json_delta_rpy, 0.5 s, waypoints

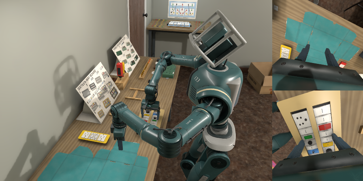R 385 -79 73, 0 -1 -100, 100 0 0, 93. L 444 333 211, -1 -1 -100, -16 99 -1, 53. Base. Camera 144 1129 1047, 23 -82 -53, -97 -26 -2

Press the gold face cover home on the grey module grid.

{"right": {"position": {"x": -0.1, "y": 0.1, "z": -3.5}, "rotation": {"roll": 0.0, "pitch": 0.1, "yaw": 0.0}, "grip": 1.00}, "left": {"position": {"x": 0.0, "y": 0.0, "z": -0.1}, "grip": 0.47}, "base": {"forward": 0.1, "left": -0.1, "turn_left": 0.0}}
